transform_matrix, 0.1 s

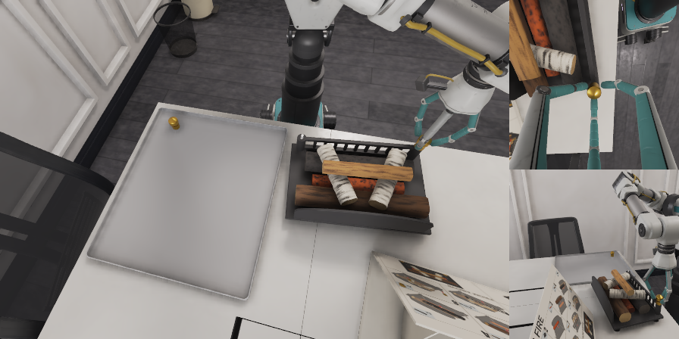R 395 273 109, 0 0 -100, -75 66 0, 31, tips 0 -21 199, 20 11 200, -19 11 199. Base. Camera 792 -65 694, -45 -10 -89, -9 99 -7
matrix: -0.663 -0.749 -0.004 0.395 -0.749 0.663 -0.001 0.273 0.003 0.003 -1.000 0.109; gripper: 0.031; thumb: 0.000 -0.021 0.199; index: 0.020 0.011 0.200; middle: -0.019 0.011 0.199
base: 0.000 0.000 0.000

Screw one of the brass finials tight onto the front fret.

matrix: -0.079 -0.997 -0.004 0.395 -0.997 0.079 -0.003 0.273 0.003 0.004 -1.000 0.109; gripper: 0.032; thumb: 0.000 -0.022 0.199; index: 0.021 0.011 0.200
